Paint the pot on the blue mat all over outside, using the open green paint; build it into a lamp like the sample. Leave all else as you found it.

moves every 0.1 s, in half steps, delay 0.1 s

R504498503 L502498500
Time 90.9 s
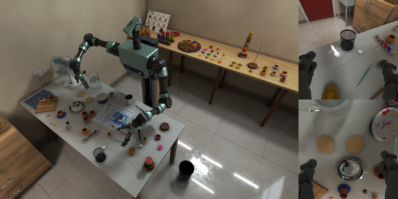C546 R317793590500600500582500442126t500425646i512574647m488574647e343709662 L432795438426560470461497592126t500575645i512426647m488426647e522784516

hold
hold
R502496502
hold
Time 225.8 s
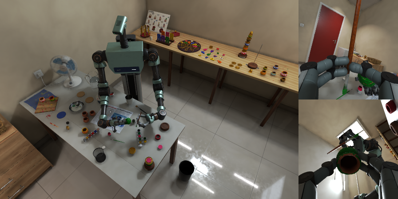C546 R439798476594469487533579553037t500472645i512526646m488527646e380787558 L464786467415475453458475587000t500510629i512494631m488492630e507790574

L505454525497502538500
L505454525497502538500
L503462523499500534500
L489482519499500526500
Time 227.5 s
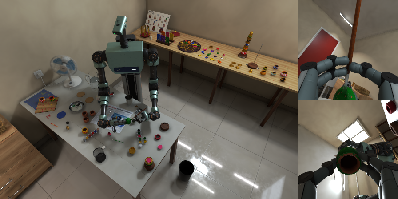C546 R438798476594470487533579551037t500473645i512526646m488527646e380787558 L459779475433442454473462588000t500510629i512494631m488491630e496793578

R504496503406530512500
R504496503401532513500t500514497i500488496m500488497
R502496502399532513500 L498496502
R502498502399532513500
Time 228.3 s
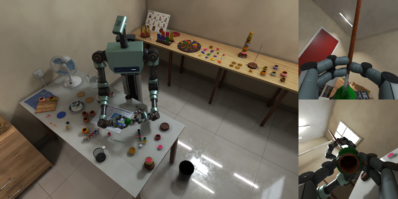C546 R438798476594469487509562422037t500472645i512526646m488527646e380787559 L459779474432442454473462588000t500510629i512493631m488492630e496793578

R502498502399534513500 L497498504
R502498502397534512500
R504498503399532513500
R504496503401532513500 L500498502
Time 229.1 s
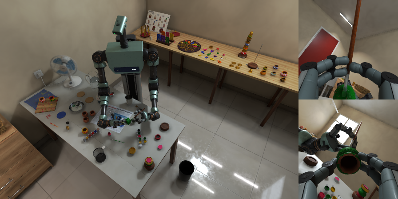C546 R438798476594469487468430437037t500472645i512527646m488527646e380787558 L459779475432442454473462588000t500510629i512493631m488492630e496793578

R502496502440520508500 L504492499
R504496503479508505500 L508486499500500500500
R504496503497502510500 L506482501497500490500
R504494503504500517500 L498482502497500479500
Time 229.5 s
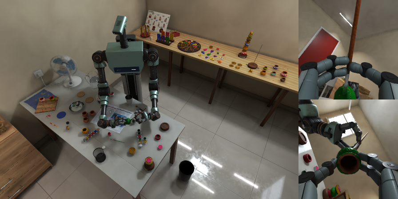C546 R438798476594469486467408477037t500472646i512526646m488527646e380787559 L460779474432442454473462588000t500510629i512493631m488492630e497792578

R504492503512498518500 L488478502497500477500
R504494503520496513500 L481478504498500482500
R501496504538492505500 L485484504500500488500
R500498502553490497500 L494494503501500496500
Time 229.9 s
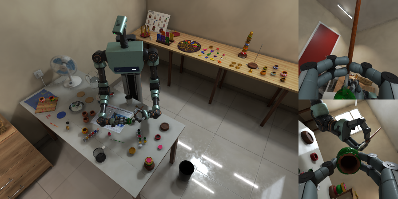C546 R440797476597482486478407469037t500472646i512526646m488527646e380788562 L458775474424452456468468589000t500510629i512493631m488492630e499793579

R498498502562488492500 L500498502
R500498502560490492500
R500496502537494495500 L496502501
R500498502508498497500 L494506503
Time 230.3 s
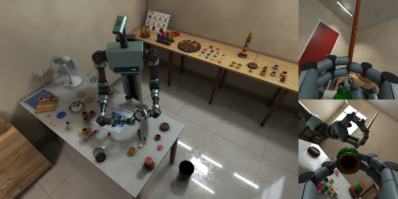C546 R439797476598483486478429433037t500472646i512526646m488527646e379788562 L457774474423454455467468589000t500510629i512493631m488492630e499793580

R500498502463506503500 L494506503
R500498502424514510500 L498502500502500500500
R502496502406516512500
R502494502406516512500 L500500500
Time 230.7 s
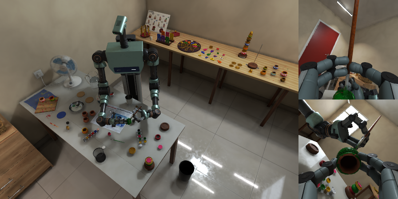C546 R439798476598483486478415451037t500472646i512526646m488527646e379788562 L456775474424454455467468589000t500510629i512493631m488492630e498793579

R502496502403516513500 L498502498502500498500
R502496502405516514500
R502496502404516511500 L498500498t500483487i500516488m500510495
R502496502404516511500 L498500498
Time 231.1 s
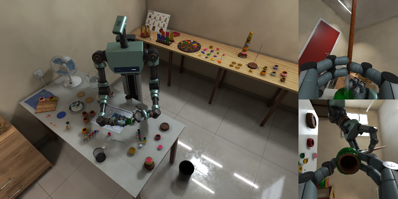C546 R439798476598483486486403519037t500472646i512526646m488527646e379788562 L456776473423455455467467588000t500510629i512493631m488492630e498793579

R502496502406516512500 L498500498502498500500
R502496502410516512500 L498500498
R501496504443510506500
hold
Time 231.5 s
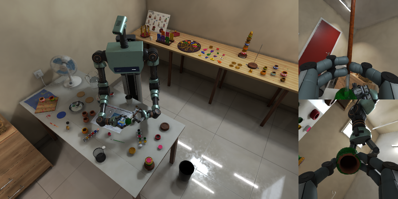C546 R439798476598483486498431572037t500472646i512526646m488527646e379788562 L456776473423456454467466588000t500510629i512493631m488492630e498793579

R504496503496500499500
hold
hold
L504490497
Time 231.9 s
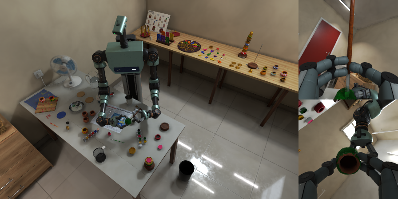C546 R439798476598483486502445583037t500472646i512526646m488527646e379788562 L456776473423456454467465588000t500510629i512492631m488492630e498793579

L509484493
L501484494
R500498502 L488490500
L479492503
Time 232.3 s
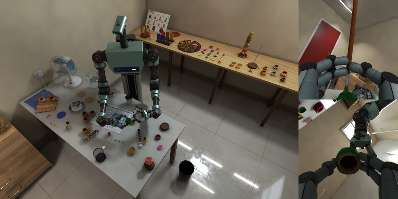C546 R440797476598483486502445583037t500472646i512526646m488527646e380788562 L457774471423456454467466588000t500510629i512493631m488492631e499792578

R497498504500500502500 L481494504
R500496502495502505500 L488494498507500493500
R502496502490502511500 L495492493514500488500
R504494503490502513500 L497494492516500484500
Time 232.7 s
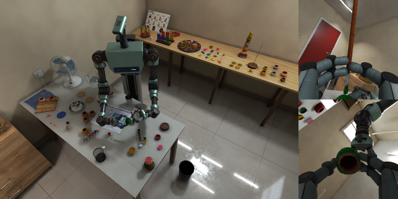C546 R439797477598484486503445583037t500472646i512526646m488527646e379789562 L453773471423456453467465588000t500510629i512493631m488492631e496793578

R504496503488502513500 L497494492516502484500
R504496503488500513500 L497494490518504484500
R502496502488500513500 L498496488518504484500
R502494502488500513500t500515496i500489498 L498496488518506484500
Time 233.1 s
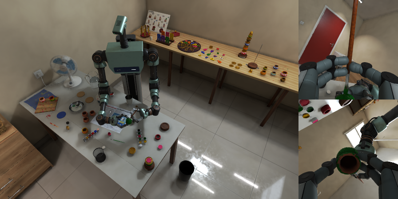C546 R440797476599493486509453588037t500472646i512526646m488527646e380789563 L452772469418473450463458583000t500510629i512493631m488492631e498792578

R504496503488500513500 L495496489516508484500
R504494503488500513500 L495498489516508484500
R504494503488500513500 L495498489516508484500
R504494503488500515500 L495500489518510486500
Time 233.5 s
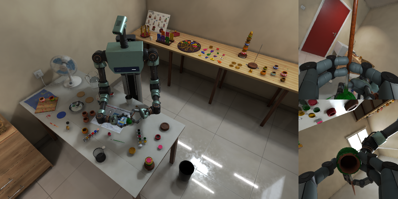C546 R441797476599501486513462592037t500472646i512526646m488527647e380789564 L452773466413490452462452579000t500510629i512493631m488492631e500791573

R504494503488500515500 L495500489518512486500
R504496503488500513500 L495500489516514486500
R502496502488498511500 L493502489516514486500
R502494502488498513500 L493502489516514486500
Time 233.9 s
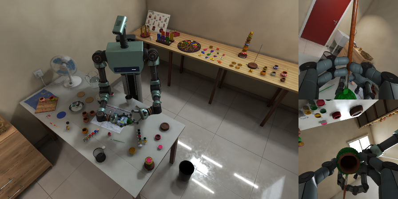C546 R442796477598510486517472595037t500472646i512526646m488527647e381789565 L450773463409505459463446576000t500510629i512493631m488492631e501788565

R504494503488498515500 L493502491516516486500
R504494503488498513500 L493502491514518488500
R504494503490498513500 L493504493513518490500
R504494503490496513500 L491504493513518490500
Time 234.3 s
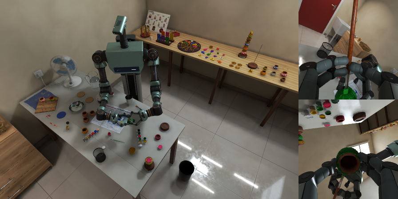C546 R442796477597518486517482597037t500472646i512526646m488527647e382789565 L449775461406518471466441574000t500510629i512493631m488492631e501783555

R504496503488496513500 L491504493514520488500
R502496500488496513500 L491506493513522490500
R502494502488498513500 L490504497511520491500
R502496502493498507500 L484496502507512495500
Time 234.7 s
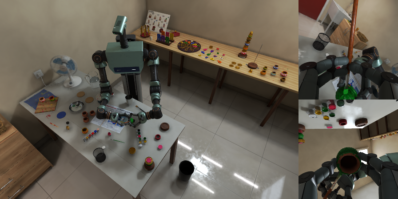C546 R443795477595527487516491598037t500472646i512526646m488527647e384789564 L447777459405527488473436572000t500510629i512493631m488492631e500775544

L475488507
L471486508
L470488510500500498500
L482500512
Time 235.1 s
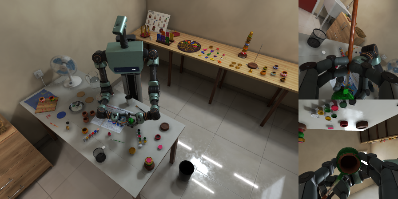C546 R443795477595529487516495599037t500472646i512526646m488527647e385789564 L442776460405530494475434571000t500510629i512493631m488492631e496773542

L496514514500500500500
R502498502498500502500 L501514506t500484487m500511493
R502498502494498501500 L498510498
R500496502492498501500 L497510496
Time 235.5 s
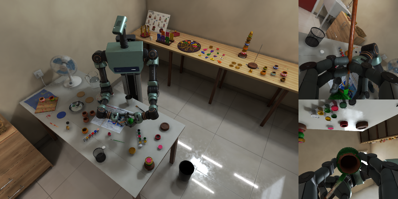C546 R443795477595530487516495599037t500473646i512526646m488527647e385789564 L440777461405530494475434571000t500510629i512493631m488492630e495774543

R498496502494498501500 L495508493
L493500489
L494490485
L495490489
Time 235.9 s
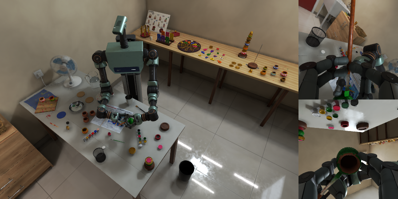C546 R443795477595530487514499599037t500473646i512526646m488527647e385789564 L439779459405530494475434571000t500510629i512493631m488492630e494773541

L498494498
hold
hold
R473498523501498506500
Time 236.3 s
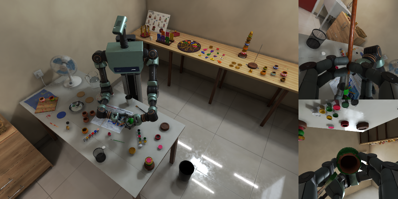C546 R443795477595530487514499599037t500473646i512526646m488527647e385789563 L439778457405530494475434571000t500510629i512493631m488492630e494771540

R444496539502496514500
R429478535504496517500
R424454522504496517500
R431438503500496512500
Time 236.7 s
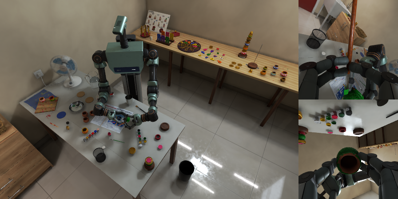C546 R434794482592538489512499599037t500473646i512526646m488527647e378790566 L439778457405530494475434571000t500510629i512493631m488492630e494771540

R435432487499498510500
R441430476499500510500
R444430468497500508500
R444434464497500506500
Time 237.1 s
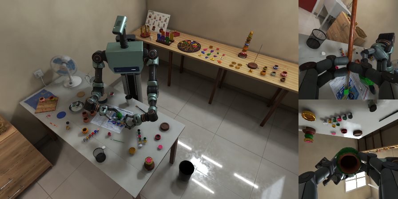C546 R419780480588546490512500599037t500473646i512526646m488527647e364786559 L439778457405530494475434571000t500510629i512493631m488492630e494771540

R443434462497502506500
R445434460495502507500
R447436457495502507500
R455446462495502505500
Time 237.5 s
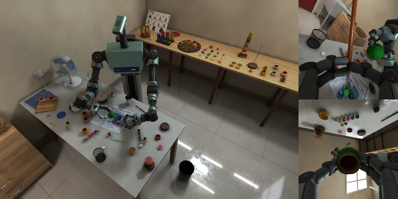C546 R407766472586550488512503599037t500473646i512526646m488527647e354777548 L439778457405530494475434571000t500510629i512493631m488492630e494771540

R462454469496502503500
R480474485
hold
hold
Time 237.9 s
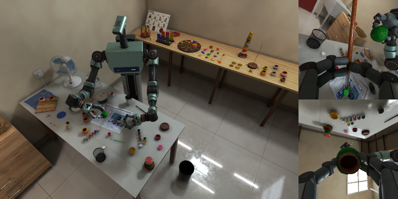C546 R399757465584552486513506599037t500473646i512526646m488527647e350769541 L439778457405530494475434571000t500510629i512493631m488492630e494771540

R502498502
hold
B498497497
B493489490
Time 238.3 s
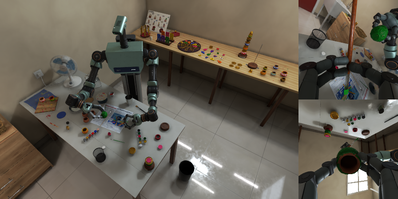C546 R398757465584552486513506599037t500473646i512526646m488527647e350769541 L439778457405530494475434571000t500510629i512493631m488492630e494771540

B486476479
R491496509 B478464468
B472456459
B468451454
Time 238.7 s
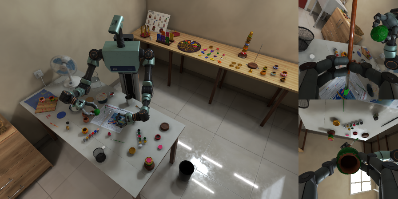C546 R377757474583552480520506598037t500473646i512526646m488527647e337769551 L417778464405530501480434573000t500510629i512493631m488492630e481772542

B465448451
B467451454
B470455457
B476462464
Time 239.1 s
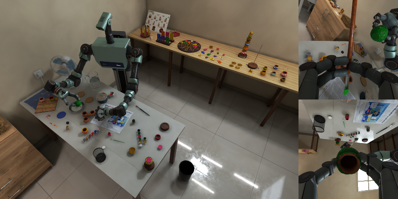C546 R335757499579552468534506594037t500473646i512526646m488527647e308769580 L373778483406530514490434575000t500510629i512493631m488492630e449772551

B483473474
B491485485
hold
R513498496502500502500
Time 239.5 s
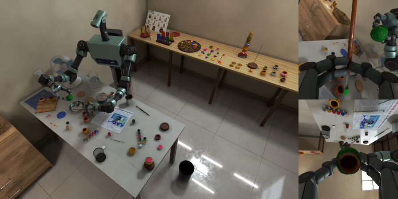C546 R317757513577552463540506591037t500473646i512526646m488527647e293769598 L354777494407531521495435575000t500510629i512493631m488492630e431771557

hold
hold
hold
hold
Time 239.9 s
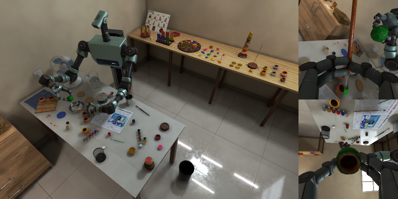C546 R319757511577553463540505592037t500473646i512526646m488527647e293769597 L356778493407530521495434575000t500510629i512493631m488492630e432771557

hold
R504498499
hold
hold
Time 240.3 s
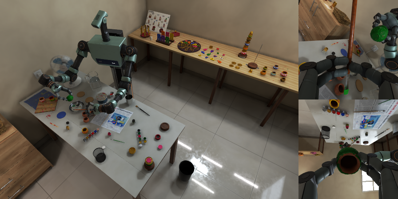C546 R319757511577552463540505592037t500473646i512526646m488527647e293769598 L355778493407530521495434575000t500510629i512493631m488492630e431771557

L506500503502496498500
L510506503505492495500
L520516503509484491500
L528522502514478488500
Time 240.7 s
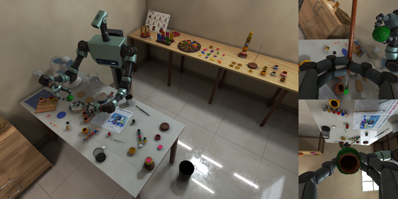C546 R319757511577552463540505592037t500473646i512526646m488527647e293769597 L357779493407532517490433573000t500510629i512493631m488492630e432773558

L532526500516474486500
L532528500516472484500
L532528500518472484500
L534528501518472484500
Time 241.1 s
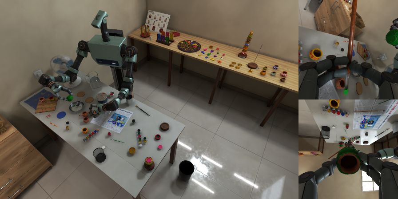C546 R319757511577553463540505592037t500473646i512526646m488527647e293769598 L362784492408540505472427563000t500510629i512493631m488492630e436779565

L532528500517472482500
L532528500517472482500
L530526500518474484500
L533528498518472484500
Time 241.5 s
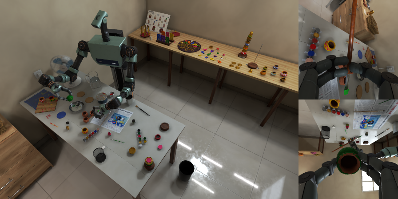C546 R319757511577552463540505592037t500473646i512526646m488527647e293769597 L370792492415553491449425543000t500510629i512493631m488492630e438783570

L533528498518472484500
L532528500517472482500
L532528500517472482500
L531528498516472484500
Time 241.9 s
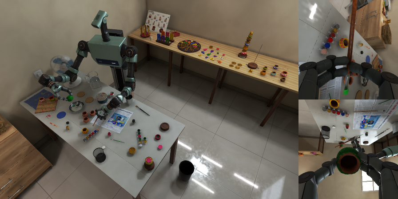C546 R319757511577552463540505592037t500473646i512526646m488527647e293769597 L377799491426565482433429521000t500510629i512493631m488492630e440785574

L531528498518472484500
L531528498519472482500
L533528498519472482500
L533526498516472484500
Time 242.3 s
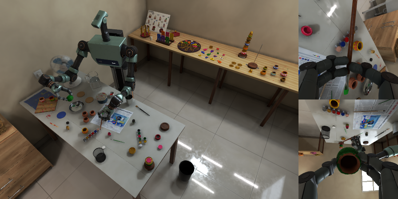C546 R319757511577552463540505592037t500473646i512526646m488527647e293769597 L384806490439576478423436496000t500510629i512493631m488492630e439786576

L533528498517472482500
L531528498517472482500
L531528498519472482500
L531528498518472484500
